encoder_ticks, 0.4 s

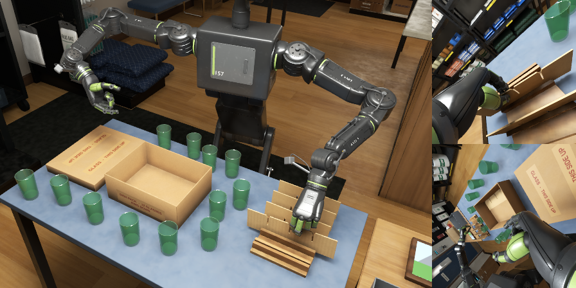R joints 66 100 -75 104 148 -69 68, 370 -340 298, 0 100 0, 33 0 -94, 43, tips 15 7 125, 15 87 125, 6 44 75, -10 40 66, -22 39 59. L joints 60 70 -78 100 54 -39 32, 535 354 94, 6 2 -100, -98 19 -6, 0, tips 15 -39 124, 24 -53 125, 6 -53 125, -10 -43 56, -22 -42 51. Torso joints 463. Base. Camera 1361 344 981, -77 -24 -60, -32 95 3
2799,3183,1200,3227,3735,1260,2826,43,15,7,125,15,87,125,6,44,75,-10,40,66,-22,39,59,2735,2847,1160,3188,2665,1602,2410,0,15,-39,124,24,-53,125,6,-53,125,-10,-43,56,-22,-42,51,463,0,0,2048

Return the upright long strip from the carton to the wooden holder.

2799,3183,1200,3227,3735,1260,2826,43,15,7,125,15,86,125,6,44,75,-10,40,66,-21,39,59,2723,2846,1159,3167,2696,1634,2392,0,16,-50,120,23,-48,123,6,-47,122,-11,-43,55,-22,-42,51,463,0,0,2048
